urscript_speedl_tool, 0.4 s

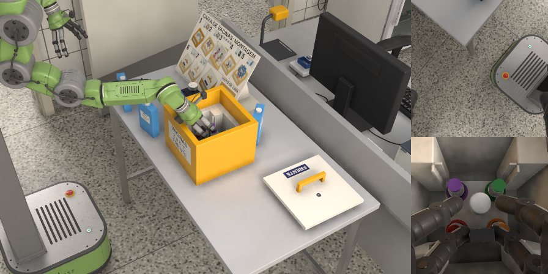R 16 1216 1351, 52 83 20, 48 -9 -87, 29, tips 18 -23 147, 18 23 146, -18 17 150, -18 -17 150. L -527 1127 1748, 37 92 -15, -35 -1 -93, 126, tips 18 74 147, 18 -74 147, -18 -74 147, -18 74 147. Base. Camera 1355, 1 68 73, 100 -1 0

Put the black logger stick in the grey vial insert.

speedl(in_tool([-0.009, -0.002, 0.011, 0.00, 0.00, 0.00]), a=5) # right
rq_move(196) # right
set_thumb([0.000, 0.000, 0.000]) # right
set_index([0.000, 0.000, 0.000]) # right
set_middle([0.000, 0.000, 0.000]) # right
set_ring([0.000, 0.000, 0.000]) # right
speedl(in_tool([0.000, 0.000, 0.000, 0.00, 0.00, 0.00]), a=5) # left
rq_move(0) # left
set_thumb([0.000, 0.000, 0.000]) # left
set_index([0.000, 0.000, 0.000]) # left
set_middle([0.000, 0.000, 0.000]) # left
set_ring([0.000, 0.000, 0.000]) # left
set_base([0.000, 0.000, 0.000])
